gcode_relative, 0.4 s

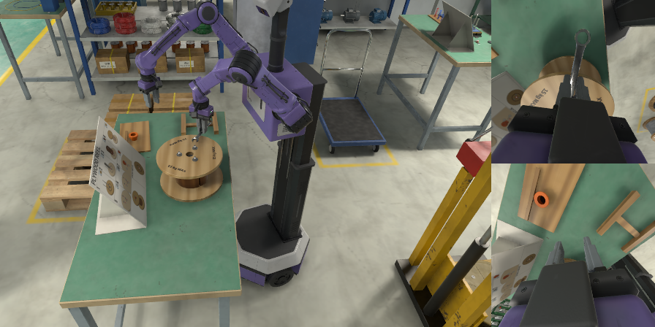R 529 -300 1077, 0 0 -100, -85 -53 0, 40. L 356 -56 1047, 0 0 -100, -72 69 0, 13. Base. Camera 676 1214 1981, -29 -70 -66, -93 36 3

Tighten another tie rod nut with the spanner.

T2 G91 G1 X-0.1 Y4.3 Z-12.5 A0.0 B0.0 C0.0 S0.3
